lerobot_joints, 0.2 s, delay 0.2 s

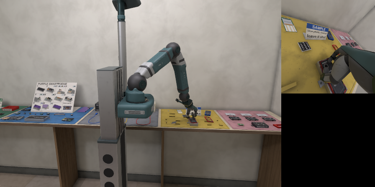R joints -42 50 115 -22 11, 441 372 879, -6 10 -99, 84 55 0, 13, tips 18 27 106, 17 66 108, 7 44 67. Torso joints 743. Base. Camera 209 -1070 1405, -12 97 -22, 99 12 -1
{"j1.pos": -42.0, "j2.pos": 49.9, "j3.pos": 114.7, "j4.pos": -22.2, "j5.pos": 11.2, "grip.pos": 13, "thumb_x.pos": 17.9, "thumb_y.pos": 26.9, "thumb_z.pos": 105.9, "index_x.pos": 17.3, "index_y.pos": 65.8, "index_z.pos": 108.1, "middle_x.pos": 6.6, "middle_y.pos": 43.5, "middle_z.pos": 67.0, "t1.pos": 742.6, "forward.pos": 0.0, "left.pos": 0.0, "turn_left.pos": 0.0}

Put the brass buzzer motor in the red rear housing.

{"j1.pos": -40.4, "j2.pos": 46.2, "j3.pos": 116.5, "j4.pos": -20.1, "j5.pos": 9.0, "grip.pos": 13, "thumb_x.pos": 17.9, "thumb_y.pos": 28.0, "thumb_z.pos": 105.8, "index_x.pos": 17.3, "index_y.pos": 66.8, "index_z.pos": 108.1, "middle_x.pos": 6.6, "middle_y.pos": 43.4, "middle_z.pos": 73.7, "t1.pos": 742.6, "forward.pos": -0.2, "left.pos": 0.0, "turn_left.pos": 0.0}
